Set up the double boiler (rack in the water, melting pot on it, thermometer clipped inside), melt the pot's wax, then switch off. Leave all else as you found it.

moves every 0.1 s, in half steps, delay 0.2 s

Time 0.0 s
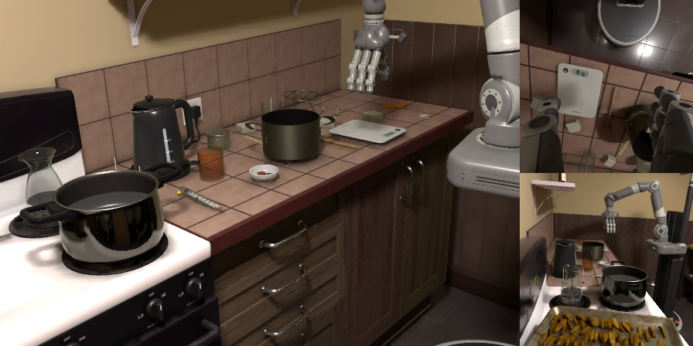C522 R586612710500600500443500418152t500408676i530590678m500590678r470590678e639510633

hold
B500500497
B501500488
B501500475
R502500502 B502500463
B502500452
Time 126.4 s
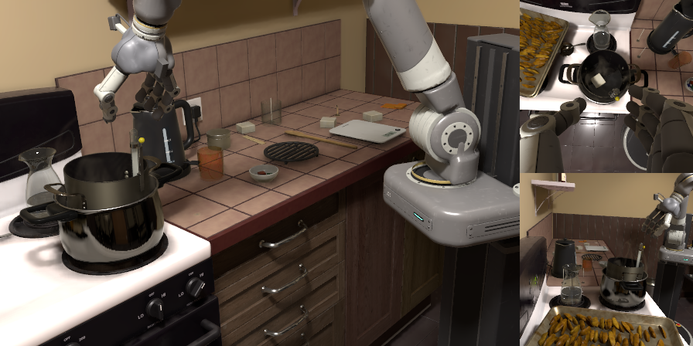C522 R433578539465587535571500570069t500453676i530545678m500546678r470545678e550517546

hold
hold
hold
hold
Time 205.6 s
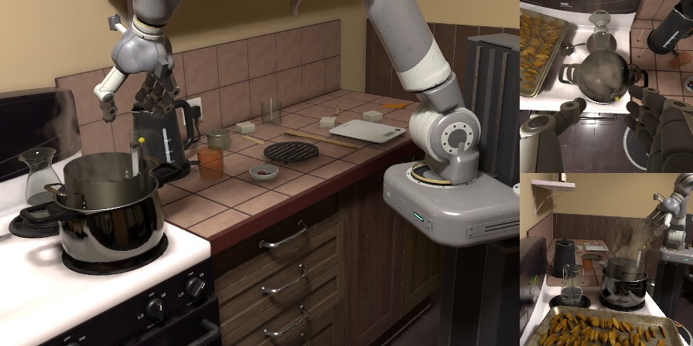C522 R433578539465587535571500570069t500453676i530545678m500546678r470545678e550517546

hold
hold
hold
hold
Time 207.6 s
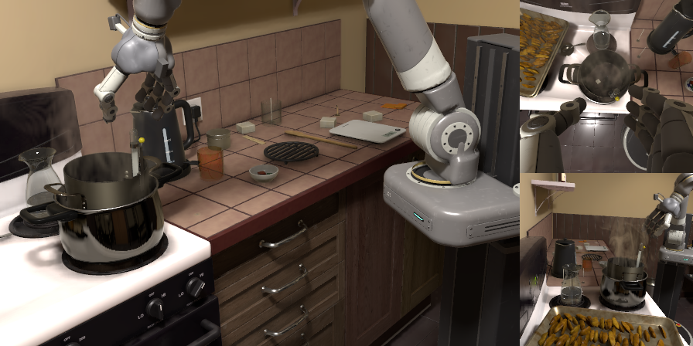C522 R433578539465587535571500570069t500453676i530545678m500546678r470545678e550517546

hold
hold
hold
hold
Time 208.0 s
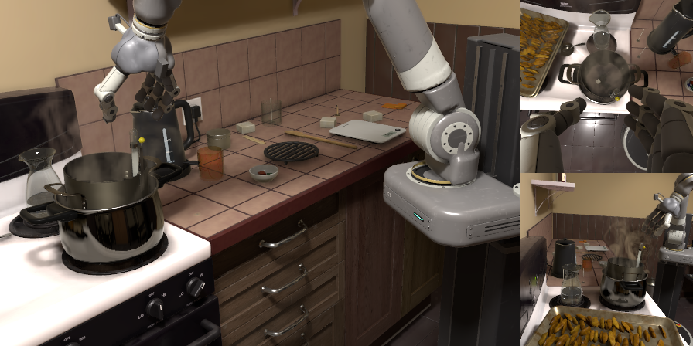C522 R433578539465587535571500570069t500453676i530545678m500546678r470545678e550517546

hold
hold
hold
hold
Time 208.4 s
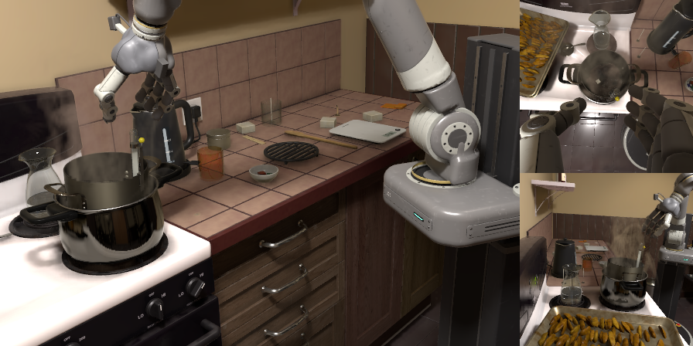C522 R433578539465587535571500570069t500453676i530545678m500546678r470545678e550517546

hold
hold
hold
hold
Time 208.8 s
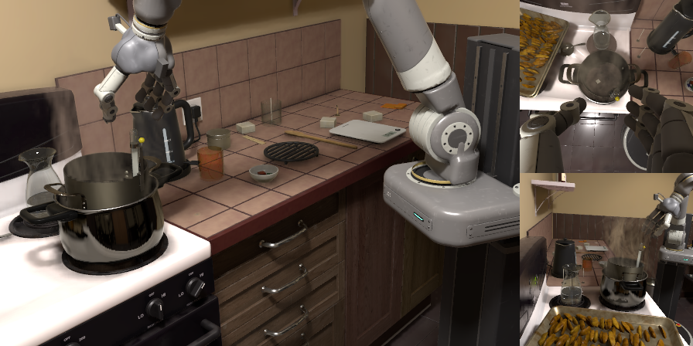C522 R433578539465587535571500570069t500453676i530545678m500546678r470545678e550517546

hold
hold
hold
hold
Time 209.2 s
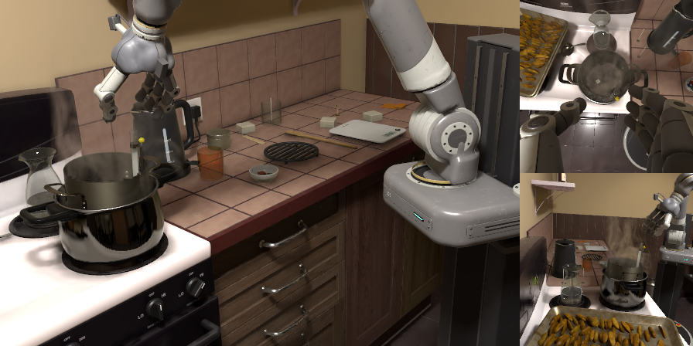C522 R433578539465587535571500570069t500453676i530545678m500546678r470545678e550517546

hold
hold
hold
hold
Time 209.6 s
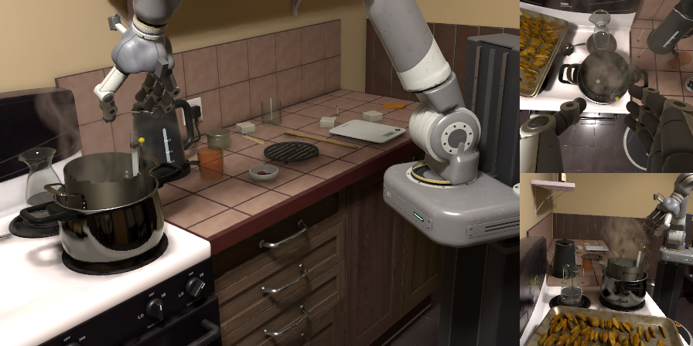C522 R433578539465587535571500570069t500453676i530545678m500546678r470545678e550517546

hold
hold
hold
hold
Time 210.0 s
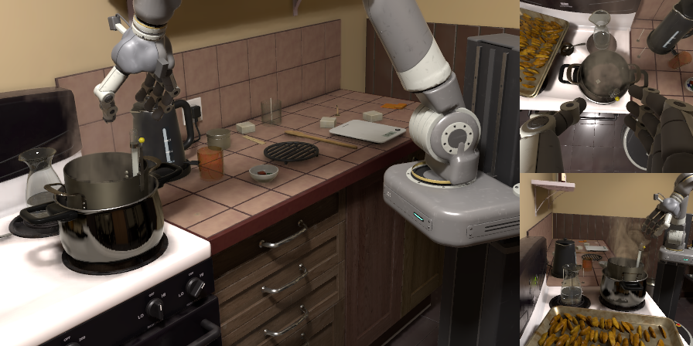C522 R433578539465587535571500570069t500453676i530545678m500546678r470545678e550517546

hold
hold
hold
hold
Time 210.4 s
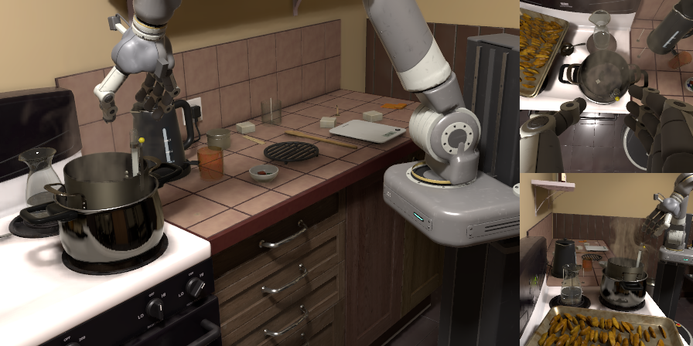C522 R433578539465587535571500570069t500453676i530545678m500546678r470545678e550517546

hold
hold
hold
hold
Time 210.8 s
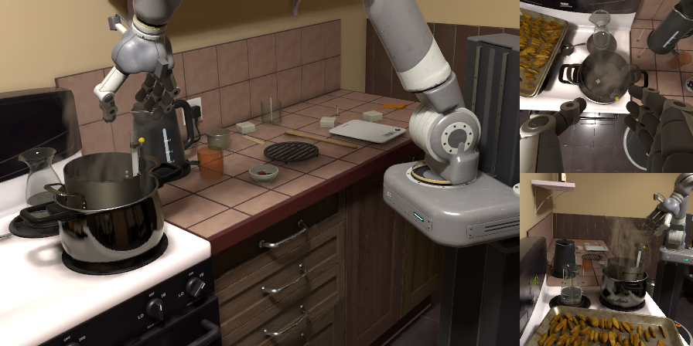C522 R433578539465587535571500570069t500453676i530545678m500546678r470545678e550517546

hold
hold
hold
hold
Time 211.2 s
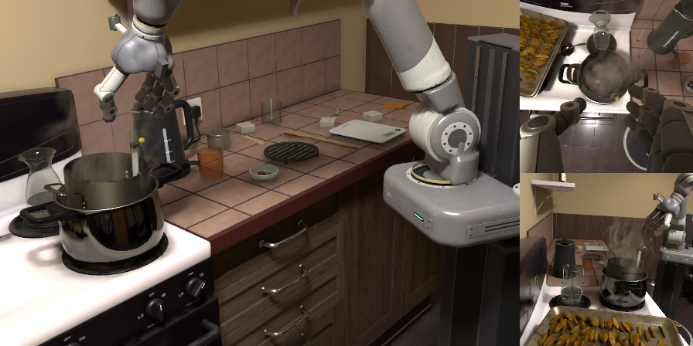C522 R433578539465587535571500570069t500453676i530545678m500546678r470545678e550517546

hold
hold
hold
hold
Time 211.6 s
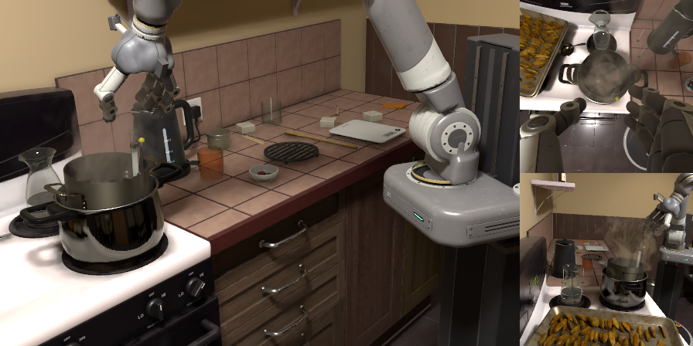C522 R433578539465587535571500570069t500453676i530545678m500546678r470545678e550517546

hold
hold
hold
hold
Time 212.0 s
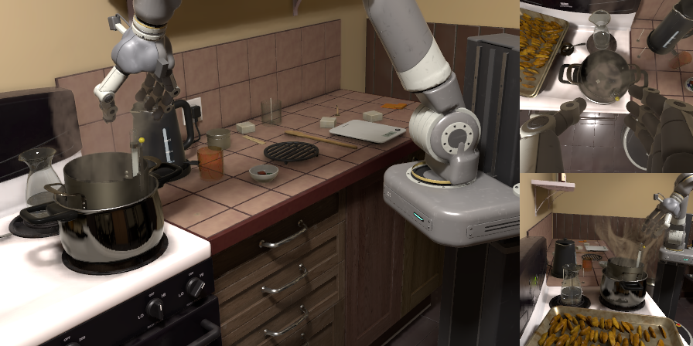C522 R433578539465587535571500570069t500453676i530545678m500546678r470545678e550517546

hold
hold
hold
hold
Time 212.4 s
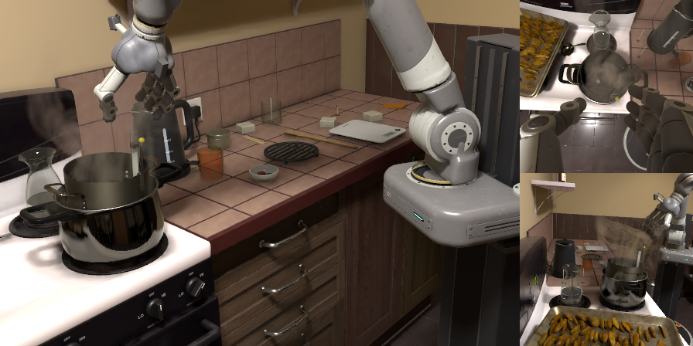C522 R433578539465587535571500570069t500453676i530545678m500546678r470545678e550517546

hold
hold
hold
hold
